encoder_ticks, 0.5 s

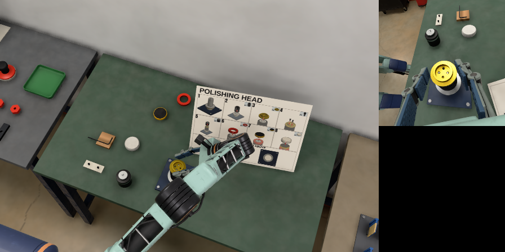R joints 47 41 17 85 24 86 45, 466 -128 149, -8 71 -69, 99 11 0, 59. Torso joints 304. Base. Camera -153 -289 1614, 47 10 -88, 20 -98 0
2583,2512,2242,3015,2321,3031,2557,59,304,0,0,2048

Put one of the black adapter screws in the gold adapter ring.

2506,2405,2260,3123,2295,2931,2565,20,304,0,0,2048
